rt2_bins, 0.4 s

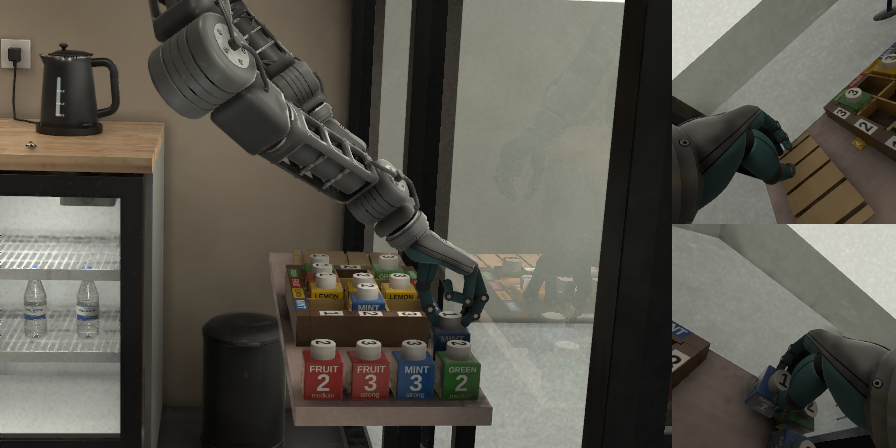R 453 -288 94, 9 0 -100, 100 -2 9, 28, tips 15 24 124, 24 67 125, 6 67 125, -10 40 61. L 355 290 165, 0 0 -100, -98 19 0, 20, tips 15 -29 124, 24 -64 125, 6 -64 125, -10 -40 66. Base. Camera 116 -1829 582, 10 97 -22, 99 -10 4

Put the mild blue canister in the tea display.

0 116 143 185 128 128 128 220 128 128 128 128 128 128 128 128 128 128 128 125 128 128 128 128 128 128 201 128 128 128 128 128 128 128 128 128 128 128 128 128 128 128
